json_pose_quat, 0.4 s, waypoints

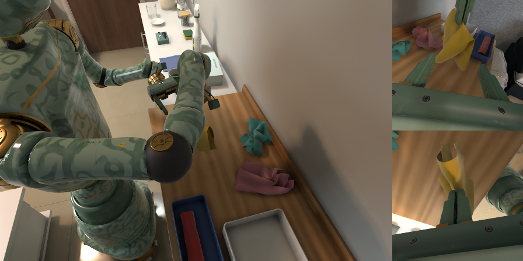R 462 -53 219, 0 0 -100, -75 -67 0, 2. L 408 61 185, 37 -90 -24, -92 -38 0, 73. Base. Camera 371 -551 767, 12 63 -77, 98 -20 -1
{"right": {"position": [0.462, -0.053, 0.219], "rotation": [0.000, -0.912, 0.409, 0.000], "gripper": 0.002}, "left": {"position": [0.408, 0.061, 0.185], "rotation": [0.342, 0.653, -0.438, 0.514], "gripper": 0.073}, "base": [0.000, 0.000, 0.000]}

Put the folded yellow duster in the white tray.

{"right": {"position": [0.464, -0.053, 0.219], "rotation": [0.000, -0.869, 0.495, 0.001]}, "left": {"position": [0.402, 0.045, 0.201], "rotation": [0.318, 0.672, -0.389, 0.544]}}
